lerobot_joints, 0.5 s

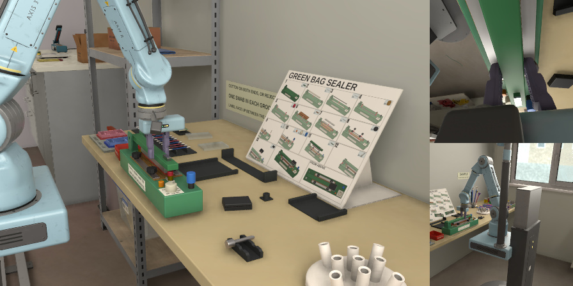R joints 20 22 20 136 -26 29 -82, 404 -22 102, 0 -1 -100, 100 -1 0, 26. Torso joints 457. Base. Camera 79 -977 417, 44 85 -28, 89 -46 0
{"j1.pos": 20.1, "j2.pos": 21.6, "j3.pos": 19.7, "j4.pos": 135.6, "j5.pos": -25.6, "j6.pos": 29.1, "j7.pos": -81.6, "grip.pos": 36, "t1.pos": 457.1, "forward.pos": 0.0, "left.pos": 0.0, "turn_left.pos": 0.0}

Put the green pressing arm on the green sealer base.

{"j1.pos": 20.3, "j2.pos": 21.2, "j3.pos": 19.9, "j4.pos": 135.9, "j5.pos": -25.2, "j6.pos": 29.3, "j7.pos": -81.6, "grip.pos": 57, "t1.pos": 457.0, "forward.pos": 0.0, "left.pos": 0.0, "turn_left.pos": 0.0}
